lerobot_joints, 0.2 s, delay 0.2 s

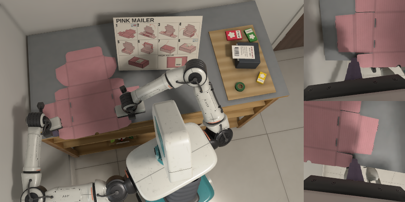R joints 137 -1 -119 104 -43 60 -86, 333 40 27, 0 -1 -100, -26 -97 1, 0. L joints 108 71 -98 100 -83 98 -160, 434 408 27, 0 1 -100, -15 -99 -1, 0. Torso joints 202. Base. Camera -39 131 1373, 28 -15 -95, -47 -88 0
{"right_j1.pos": 136.8, "right_j2.pos": -1.4, "right_j3.pos": -119.0, "right_j4.pos": 103.7, "right_j5.pos": -43.1, "right_j6.pos": 59.8, "right_j7.pos": -86.2, "right_grip.pos": 0, "left_j1.pos": 108.2, "left_j2.pos": 71.2, "left_j3.pos": -98.1, "left_j4.pos": 99.5, "left_j5.pos": -83.4, "left_j6.pos": 98.3, "left_j7.pos": -160.2, "left_grip.pos": 0, "t1.pos": 202.3, "forward.pos": 0.0, "left.pos": 0.0, "turn_left.pos": 0.0}

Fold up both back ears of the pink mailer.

{"right_j1.pos": 137.9, "right_j2.pos": -1.6, "right_j3.pos": -117.2, "right_j4.pos": 100.4, "right_j5.pos": -41.0, "right_j6.pos": 62.9, "right_j7.pos": -87.7, "right_grip.pos": 0, "left_j1.pos": 109.8, "left_j2.pos": 70.1, "left_j3.pos": -96.3, "left_j4.pos": 99.2, "left_j5.pos": -81.5, "left_j6.pos": 101.2, "left_j7.pos": -159.0, "left_grip.pos": 0, "t1.pos": 201.7, "forward.pos": -0.2, "left.pos": 0.0, "turn_left.pos": 0.0}
